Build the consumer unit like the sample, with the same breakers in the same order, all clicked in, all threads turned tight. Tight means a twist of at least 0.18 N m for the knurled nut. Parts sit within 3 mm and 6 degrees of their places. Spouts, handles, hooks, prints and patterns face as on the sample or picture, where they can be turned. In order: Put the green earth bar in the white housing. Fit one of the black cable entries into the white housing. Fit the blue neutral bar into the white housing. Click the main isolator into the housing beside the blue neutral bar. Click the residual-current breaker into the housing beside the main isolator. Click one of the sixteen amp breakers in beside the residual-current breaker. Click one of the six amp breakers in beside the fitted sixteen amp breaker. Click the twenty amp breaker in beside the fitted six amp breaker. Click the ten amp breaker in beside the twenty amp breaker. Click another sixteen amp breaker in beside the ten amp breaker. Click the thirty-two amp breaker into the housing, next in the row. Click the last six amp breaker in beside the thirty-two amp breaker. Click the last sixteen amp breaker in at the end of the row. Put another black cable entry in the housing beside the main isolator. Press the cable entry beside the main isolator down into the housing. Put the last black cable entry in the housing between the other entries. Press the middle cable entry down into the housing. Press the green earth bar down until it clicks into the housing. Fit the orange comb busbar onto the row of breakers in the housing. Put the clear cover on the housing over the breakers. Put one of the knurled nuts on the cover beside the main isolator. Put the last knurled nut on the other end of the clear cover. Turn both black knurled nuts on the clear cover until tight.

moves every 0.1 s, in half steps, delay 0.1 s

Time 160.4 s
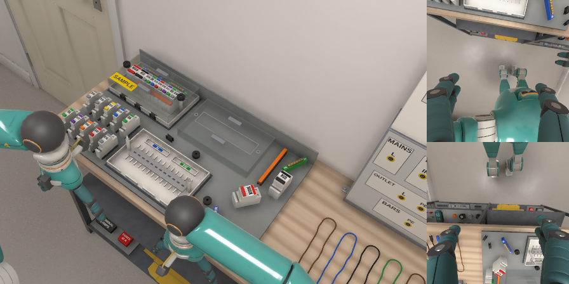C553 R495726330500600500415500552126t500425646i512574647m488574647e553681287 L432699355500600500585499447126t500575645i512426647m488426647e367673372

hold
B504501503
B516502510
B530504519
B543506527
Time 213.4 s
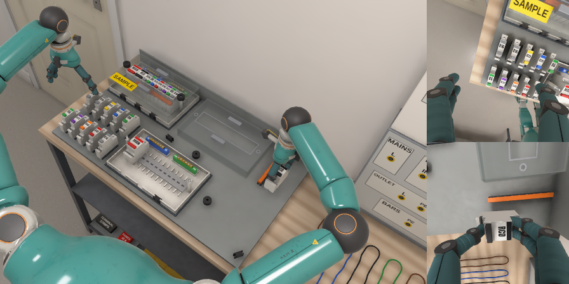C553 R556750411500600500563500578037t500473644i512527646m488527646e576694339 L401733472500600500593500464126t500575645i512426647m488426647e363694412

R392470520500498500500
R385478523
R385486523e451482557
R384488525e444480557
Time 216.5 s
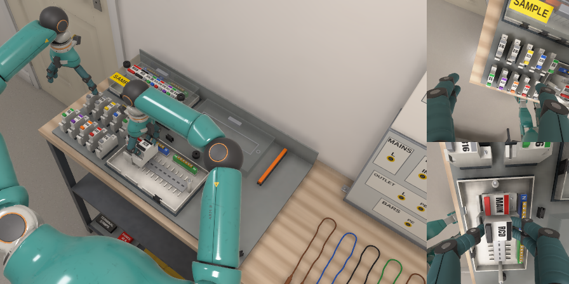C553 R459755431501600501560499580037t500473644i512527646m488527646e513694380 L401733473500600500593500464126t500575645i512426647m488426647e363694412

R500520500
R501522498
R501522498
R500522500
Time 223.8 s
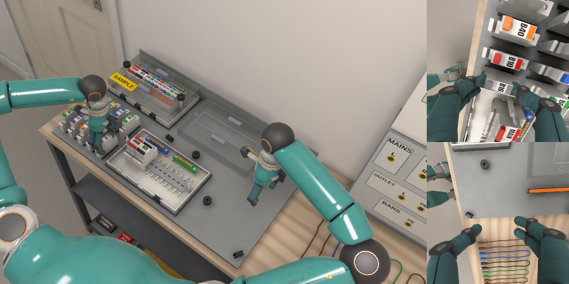C553 R543733381500600500560500580055t500463646i512536647m488536647e581688318 L427762440500600500540500592043t500529645i512474647m488462647e359697411

L501470498
L506444499
L511424498
L524414492e524466499
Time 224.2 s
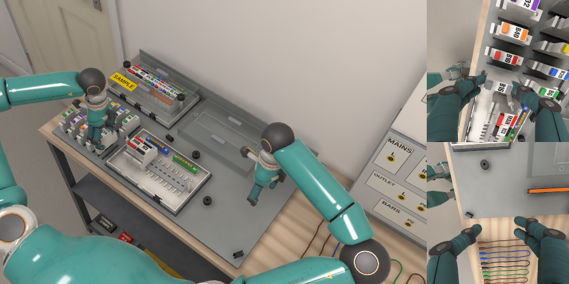C553 R543733381500600500560500580055t500463646i512536647m488536647e581688318 L428751440500600500540500592043t500529645i512474647m488462647e360694411

L541418484e538462503
L562434478e553466510
L578450472
L594468465
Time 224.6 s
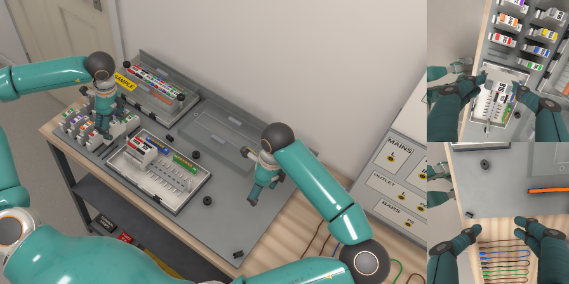C553 R543733381500600500560500580055t500463646i512536647m488536647e581688319 L441736435500600500540500592043t500529645i512474647m488462647e371686413

L603484462
L597496465
L580504468
L552520479e544496505
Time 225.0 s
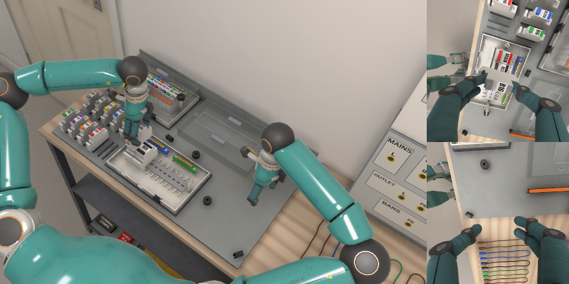C553 R543733381500600500560500580055t500463646i512536647m488536647e581688319 L462734428500600500540500592043t500529645i512474647m488462647e389683416

L525536490e521502504
L507548497
L500558500
L500560500
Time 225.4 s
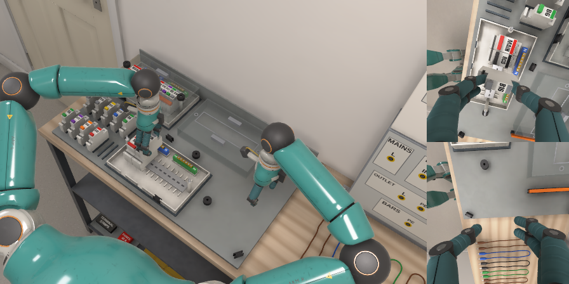C553 R543733381500600500560500580055t500463646i512536647m488536647e581688318 L465744427500600500540500592043t500529645i512474647m488462647e392686418

L500558500
L500544500
L500530500
L498516499
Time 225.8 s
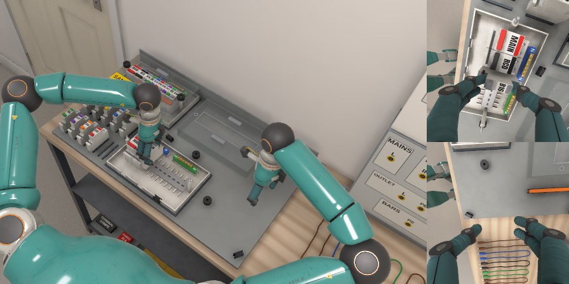C553 R543733381500600500560500580055t500463646i512536647m488536647e581688318 L465754427500600500540500592043t500529645i512474647m488462647e392690419

L498506499
L500502500
hold
hold
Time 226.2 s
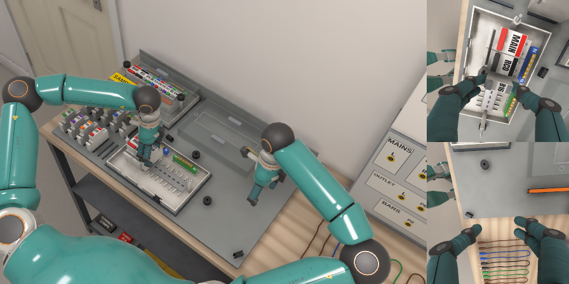C553 R543733381500600500560500580055t500463646i512536647m488536647e581688318 L465755427500600500540500592043t500529645i512474647m488462647e392691420

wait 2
L496498502499498502500
L494500506496498502500
L497508505497498501500
L499516502
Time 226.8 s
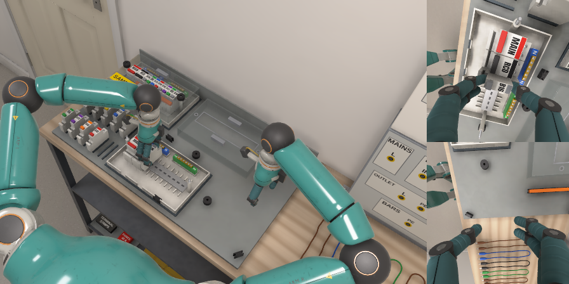C553 R543733381500600500560500580055t500463646i512536647m488536647e581688318 L464756427499600498539502592043t500529645i512474647m488462647e392691420

L500520500
L500522500
L500524500
L500524500
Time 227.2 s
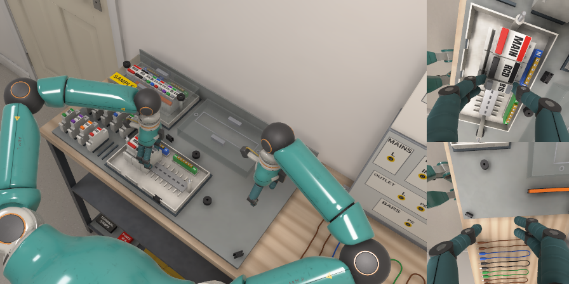C553 R543733381500600500560500580055t500463646i512536647m488536647e581688318 L464760427499600499539501592043t500528645i512474647m488462647e392693421

L499526497t500499500i500504500
L498530499t500498501i500506500
L500532500t500496501i500509500
L500530500t500495502i500511501
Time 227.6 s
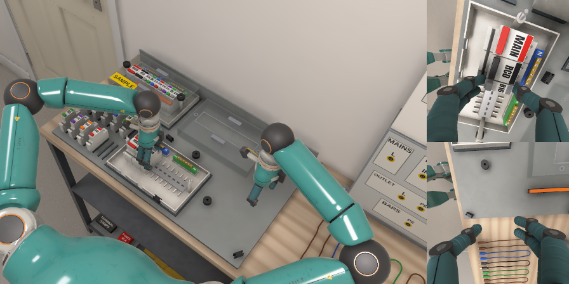C553 R543733381500600500560499580055t500463646i512536647m488536647e581688319 L464761427500600500539500592043t500528645i512474646m488462647e392693421

Lt500494502i500514501
L500530500t500493501i500517500
L500520500
L500512500
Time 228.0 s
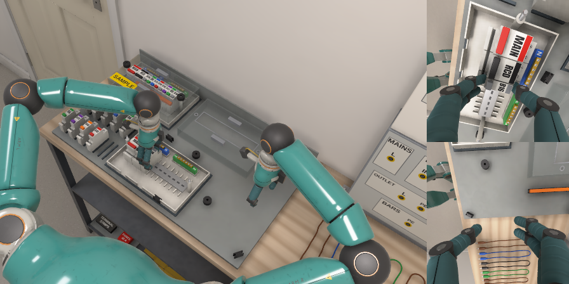C553 R543733381500600500560500580055t500463646i512536647m488536647e581688318 L464760427499600500539501592044t500529647i512475648m488462647e392693421

L501506503
L501502503t500496496i500503496
L502502501t500494494i500501496
Lt500493492i500499496
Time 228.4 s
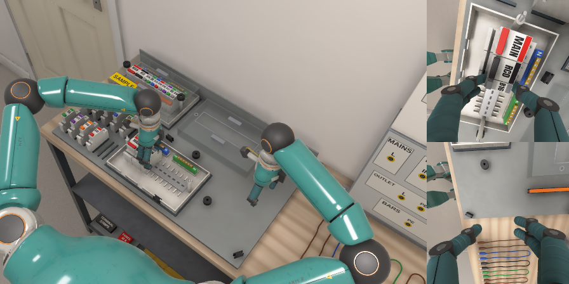C553 R543733381500600500560500580055t500463646i512536647m488536647e581688318 L464760427499600498539502592045t500529645i512473647m488462647e392693421

Lt500491493i500505495
Lt500491496i500510495
Lt500493499i500510497
L499496497t500498500i500503500
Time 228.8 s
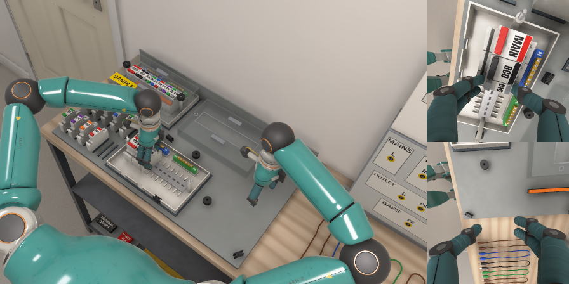C553 R543733381500600500560500580055t500463646i512536647m488536647e581688318 L464761428499600498539502592043t500528642i512472645m488462647e392694421

L499498497t500501500i500498501m500499500
Lt500502500i500497501m500497500
L500498500t500503500i500496501m500496500
L500488500t500503500i500496500e500488496
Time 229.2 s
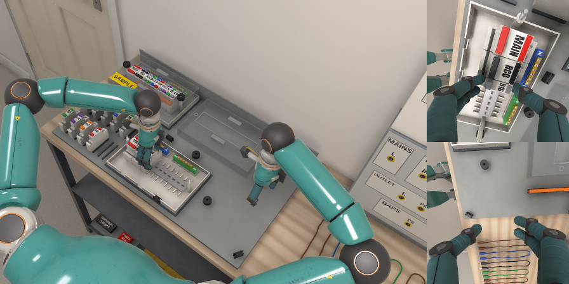C553 R543733381500600500560500580055t500463646i512536647m488536647e581688318 L464760427499600499539502592049t500531642i512470646m488460647e392693421

L498476503m500501500
L491462513t500504502i500494501m500503500
L483452527t500505503i500495501
L470454550t500505502
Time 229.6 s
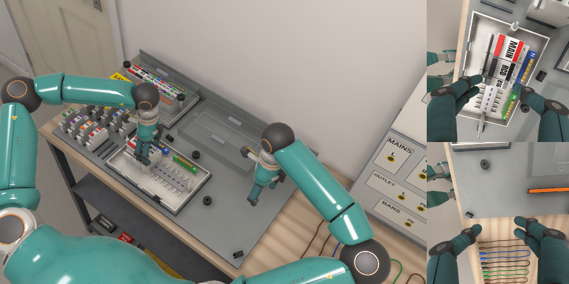C553 R543733381500600500560500580055t500463646i512536647m488536647e581688318 L462752430499600498539502592056t500535644i512464647m488461647e390690419

L456464572502502501500t500503501i500498500
L446480584
L443494589
L445502588
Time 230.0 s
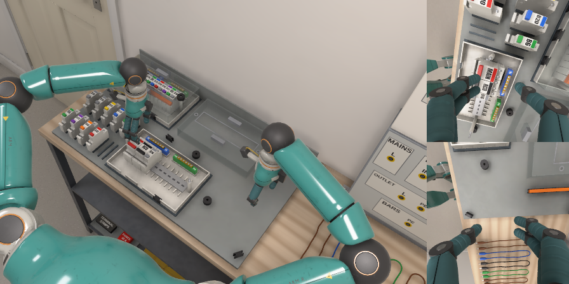C553 R543733381500600500560500580055t500463646i512536647m488536647e581688318 L451747448499600499540501592059t500538645i512462647m488461647e384692419

L452508578503500499500e487510501
L465516558e493510503
L478522538e495514504
L491526518e498510503
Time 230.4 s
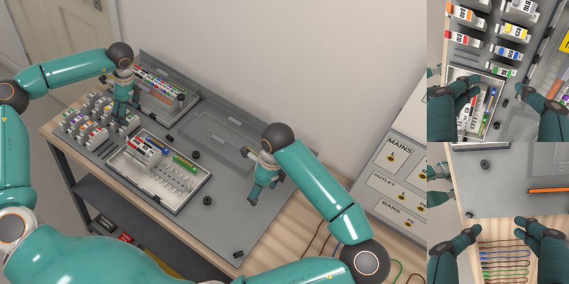C553 R543733381500600500560500580055t500463646i512536647m488536647e581688318 L443750461500600500540501592059t500538645i512462647m488462647e382694420

L497524505500500500500
L500514500
hold
L501500498
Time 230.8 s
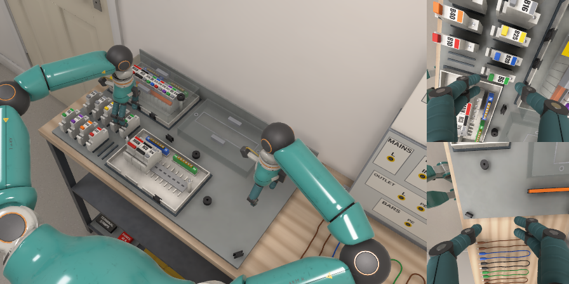C553 R543733381500600500560500580055t500463646i512536647m488536647e581688318 L442754462500600500540501592059t500538645i512462647m488462647e382695420

hold
hold
L500506500
L501514498
L501526498500502500500
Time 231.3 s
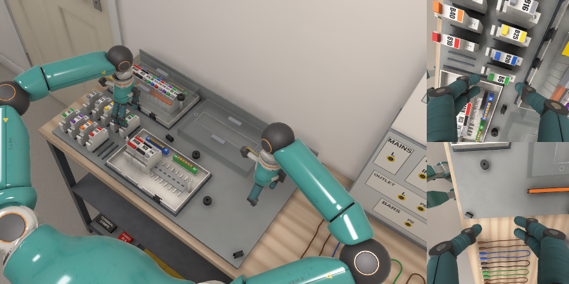C553 R543733381500600500560500580055t500463646i512536647m488536647e581688318 L443754461500600500540500592059t500538645i512462647m488462647e382696420

L500532500
L499530502
L500520500
L501510498
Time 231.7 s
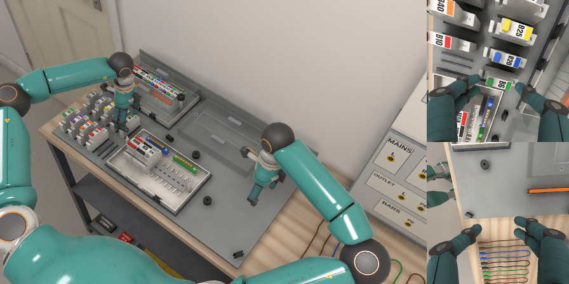C553 R543733381500600500560500580055t500463646i512536647m488536647e581688318 L442761461499600500540500591059t500538645i512462647m488462647e381698421

hold
L500500500
hold
Lt500491501i500508500
Lt500489501i500515500
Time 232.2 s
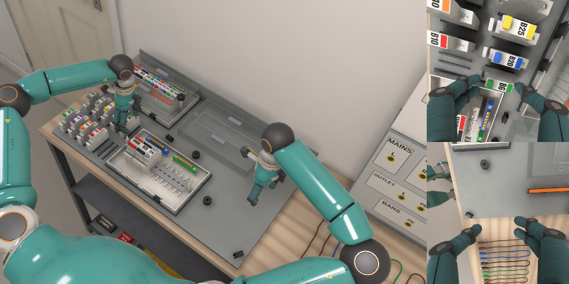C553 R543733381500600500560500580055t500463646i512536647m488536647e581688318 L443761461500600500540500591057t500536645i512464647m488462647e381699421

Lt500491500
hold
Lt500494499i500507499
Lt500492498i500511498
Lt500490498i500514497
Lt500488497i500517496
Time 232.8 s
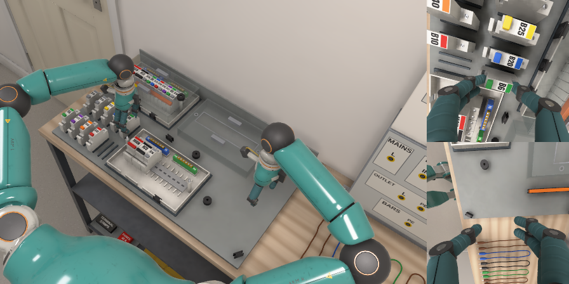C553 R543733381500600500560500580055t500463646i512536647m488536647e581688318 L443761461500600500540500591044t500529646i512474647m488462647e381699421

Lt500487497i500519495
Lt500486496i500521493
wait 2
L500486500
L501468498
L503442495
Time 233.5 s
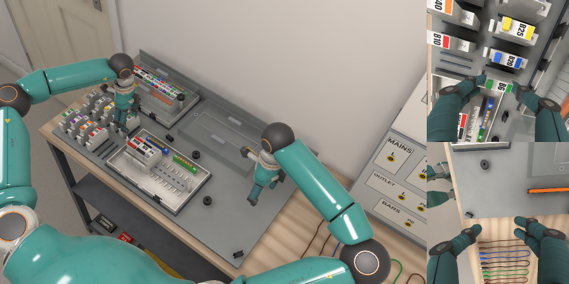C553 R543733381500600500560500580055t500463646i512536647m488536647e581688318 L443758461500600500540500591044t500529646i512474647m488462647e381697420

L508420488
L519412474
L530420457
L541438441e518462488
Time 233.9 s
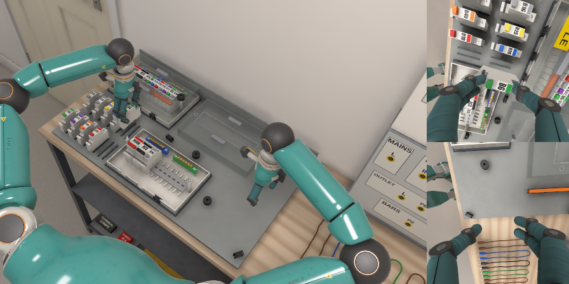C553 R543733381500600500560500580055t500463646i512536647m488536647e581688318 L447741456500600500540500591044t500529646i512474647m488462647e383690418

L549454427e522464488
L561470413500498500500e527472491
L567484403e533476493
L563494405
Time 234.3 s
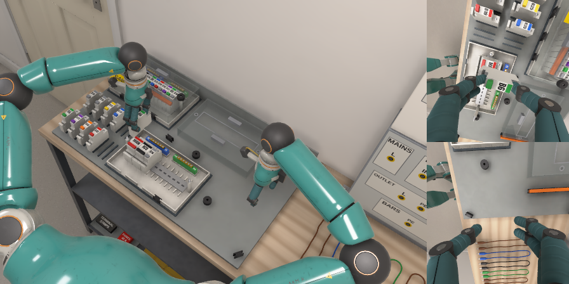C553 R543733381500600500560500580055t500463646i512536647m488536647e581688318 L458734440500600500540500592044t500529646i512474647m488462647e387685417

L555502419
L536516445
L520532470
L508548488
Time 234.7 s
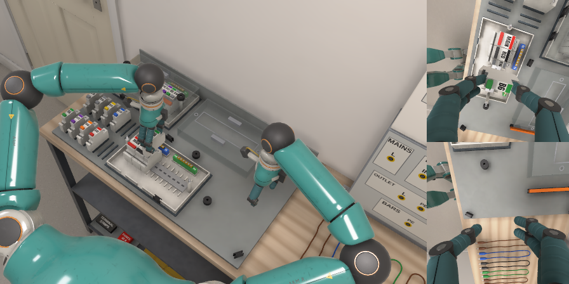C553 R543733381500600500560500580055t500463646i512536647m488536647e581688318 L468737424500600500540500592044t500529646i512474647m488462647e395683416

L502560497
L500562500
L499560502
L499546502e498514506
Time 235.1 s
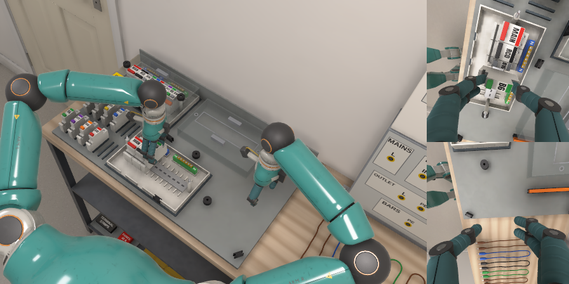C553 R543733381500600500560500580055t500463646i512536647m488536647e581688318 L469750424500600500540500592044t500529646i512474647m488462647e395688419

L500532500e501506503
L500516500
L500508500
hold
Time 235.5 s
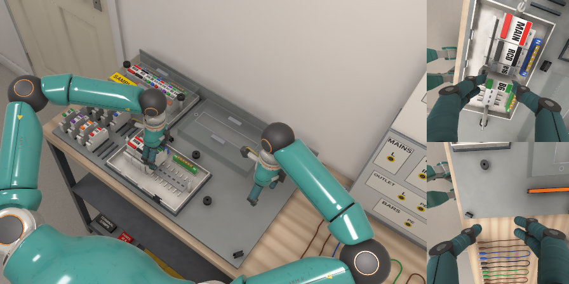C553 R543733381500600500560500580055t500463646i512536647m488536647e581688318 L469755424500600500540500592044t500529646i512474647m488462647e395689419

hold
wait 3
L496498502499500502500
L495500504498500503500
L495508504
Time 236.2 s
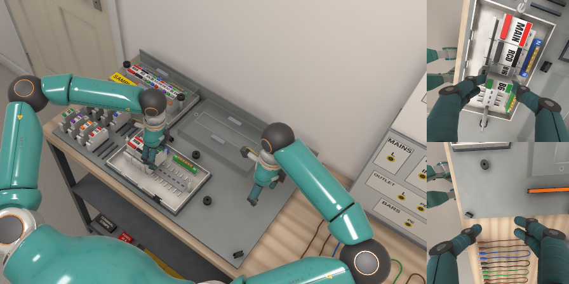C553 R543733381500600500560500580055t500463646i512536647m488536647e581688318 L468755424499600499540501592044t500529646i512474647m488462647e396689420

L499516502
L500520500
L500522500
L500524500
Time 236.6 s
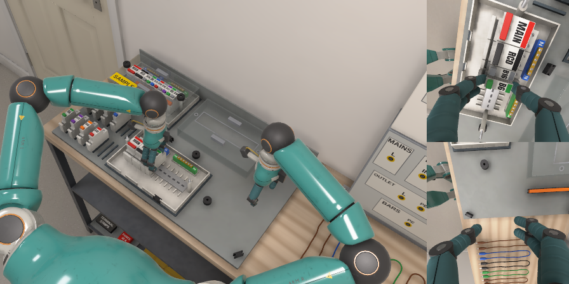C553 R543733381500600500560500580055t500463646i512536647m488536647e581688318 L468759424498600499540502592044t500529646i512474647m488462647e396691420

L500522500
L498524499t500498500i500504499
L498530499i500506499
Lt500496500i500509499
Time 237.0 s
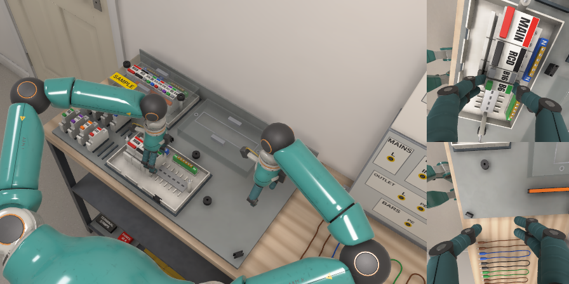C553 R543733381500600500560500580055t500463646i512536647m488536647e581688318 L468761424499600500540500592044t500529645i512474646m488462647e396692421

L498526499t500495501i500512500
Lt500494501i500515500
L498524499t500493501i500518500
L499516502
